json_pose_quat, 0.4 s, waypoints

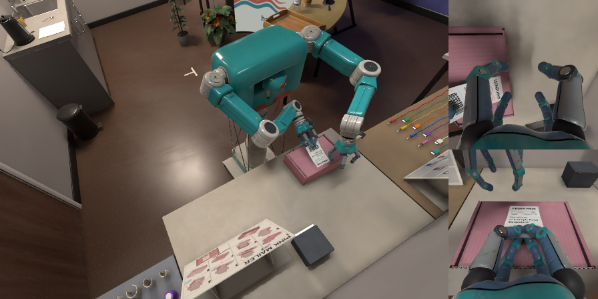R 406 46 117, 88 -7 -47, -38 -69 -62, 1, tips 0 -8 122, 7 0 124, 0 7 122, -7 0 124. L 548 83 136, 21 -2 -98, 74 66 15, 66, tips 0 40 123, 40 0 123, 0 -40 123, -40 0 123. Base. Camera 765 -564 1035, -53 21 -82, 51 85 -11
{"right": {"position": [0.406, 0.046, 0.117], "rotation": [0.178, -0.780, 0.353, -0.485], "gripper": 0.001, "thumb": [0.000, -0.008, 0.122], "index": [0.007, 0.000, 0.124], "middle": [0.000, 0.007, 0.122], "ring": [-0.007, 0.000, 0.124]}, "left": {"position": [0.548, 0.083, 0.136], "rotation": [0.100, 0.414, 0.904, 0.036], "gripper": 0.066, "thumb": [0.000, 0.040, 0.123], "index": [0.040, 0.000, 0.123], "middle": [0.000, -0.040, 0.123], "ring": [-0.040, 0.000, 0.123]}, "base": [0.000, 0.000, 0.000]}

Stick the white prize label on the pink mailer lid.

{"right": {"position": [0.401, 0.047, 0.107], "rotation": [0.177, -0.780, 0.353, -0.485], "gripper": 0.000, "thumb": [0.000, -0.003, 0.120], "index": [-0.003, 0.000, 0.118], "middle": [-0.001, -0.004, 0.116], "ring": [0.004, 0.000, 0.117]}, "left": {"thumb": [0.000, 0.040, 0.124], "middle": [0.000, -0.041, 0.123], "ring": [-0.041, 0.000, 0.123]}}
